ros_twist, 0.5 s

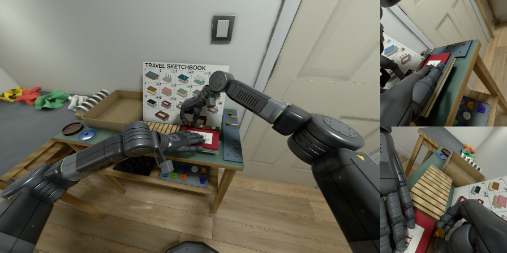R 605 43 879, -1 4 -100, 20 98 4, 14, tips 15 32 125, 24 63 125, 6 59 126, -10 40 66, -22 39 59. L 454 55 832, 9 -8 -99, -67 73 -12, 30, tips 56 -104 75, 27 -143 97, 4 -153 102, -18 -145 98, -40 -123 85. Base. Head 4 33. Camera 173 8 1257, 73 6 -68, 7 -100 -1

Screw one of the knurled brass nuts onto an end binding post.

right_twist: {linear: {x: -0.002, y: 0.002, z: 0.000}, angular: {x: -0.01, y: 0.08, z: -1.56}}
right_gripper: {position: 0.000}
right_thumb: {thumb_x: 0.004, thumb_y: 0.025, thumb_z: -0.007}
right_index: {index_x: -0.004, index_y: -0.015, index_z: -0.004}
right_middle: {middle_x: 0.000, middle_y: -0.011, middle_z: -0.006}
right_ring: {ring_x: -0.002, ring_y: 0.000, ring_z: -0.011}
right_little: {little_x: 0.003, little_y: 0.002, little_z: -0.009}
left_twist: {linear: {x: -0.001, y: -0.001, z: 0.000}, angular: {x: 0.00, y: 0.00, z: 0.00}}
left_gripper: {position: 0.015}
left_thumb: {thumb_x: 0.000, thumb_y: 0.000, thumb_z: 0.000}
left_index: {index_x: 0.000, index_y: 0.000, index_z: 0.000}
left_middle: {middle_x: 0.001, middle_y: -0.003, middle_z: -0.001}
left_ring: {ring_x: 0.000, ring_y: 0.000, ring_z: 0.000}
left_little: {little_x: 0.000, little_y: 0.000, little_z: 0.000}
cmd_vel: {linear: {x: 0.000, y: 0.000}, angular: {z: 0.000}}
head: {pan: 0.00, tilt: 0.00}
